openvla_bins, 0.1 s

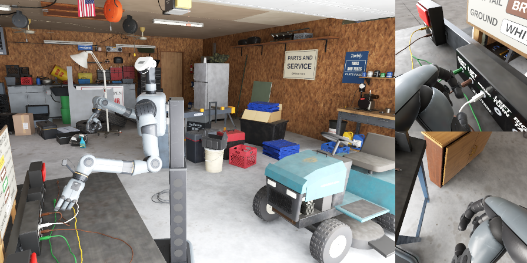R -739 -3 1980, 42 91 4, -91 42 3, 11, tips 17 27 107, 26 65 109, 6 44 75, -13 40 67. L -604 332 1186, -56 80 22, -22 -40 89, 11, tips 17 -27 107, 26 -66 109, 6 -44 75, -13 -40 66. Base. Camera 1597, 1 -97 -24

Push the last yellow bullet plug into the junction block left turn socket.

128 128 128 128 128 128 28 128 128 128 128 128 128 128 128 128 128 128 128 124 125 141 126 144 130 31 128 128 128 128 128 128 128 128 128 128 128 128 128 128 128
